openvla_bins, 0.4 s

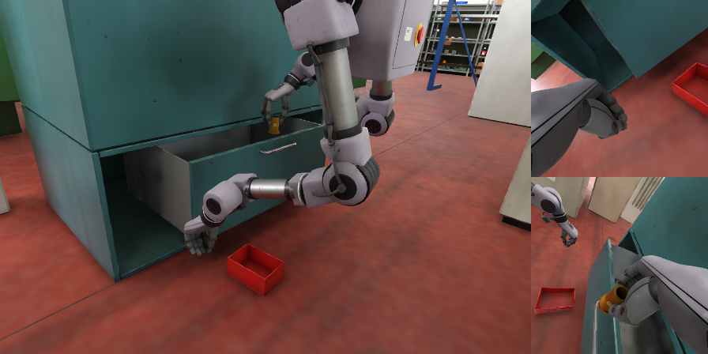R 35 -207 1183, -7 93 36, -94 6 -34, 26, tips 15 28 124, 23 70 126, 5 68 125, -12 62 122, -31 63 109. L -169 208 931, 1 93 36, 73 24 -64, 0, tips 15 -43 124, 21 -53 125, 5 -50 125, -11 -51 122, -29 -52 109. Base. Camera 858, 5 -91 -41

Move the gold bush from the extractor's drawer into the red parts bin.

128 128 128 128 128 128 29 128 128 128 128 128 128 128 128 128 128 128 128 128 128 128 128 128 128 128 128 128 0 128 128 128 128 128 128 128 128 128 128 128 128 128 128 128 106 210 129
